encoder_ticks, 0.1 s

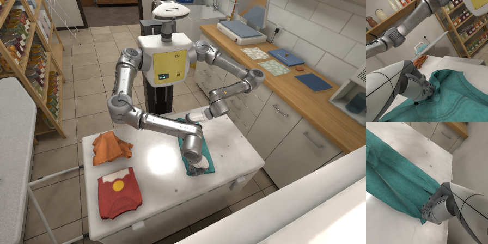R joints 81 39 -73 77 96 -71 -25, 727 -116 36, -8 -33 -94, 22 92 -34, 0, tips 18 45 134, 26 54 136, 7 54 137, -11 52 132. L joints 68 51 -68 122 107 -38 -33, 480 -32 50, -8 -33 -94, 22 92 -34, 0, tips 18 -46 134, 26 -52 135, 7 -56 137, -11 -51 132. Torso joints 636. Base. Camera 1039 -381 829, -58 33 -74, 41 91 9
2971,2495,1216,2923,3140,1237,1768,0,18,45,134,26,54,136,7,54,137,-11,52,132,2817,2626,1275,3441,3266,1614,1677,0,18,-46,134,26,-52,135,7,-56,137,-11,-51,132,636,0,0,2048

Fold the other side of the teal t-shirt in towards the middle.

2971,2494,1215,2921,3139,1236,1768,1,24,89,108,18,28,122,5,38,127,-11,52,132,2811,2625,1277,3437,3269,1615,1668,0,24,-90,107,18,-27,121,5,-39,127,-11,-52,131,636,0,0,2048
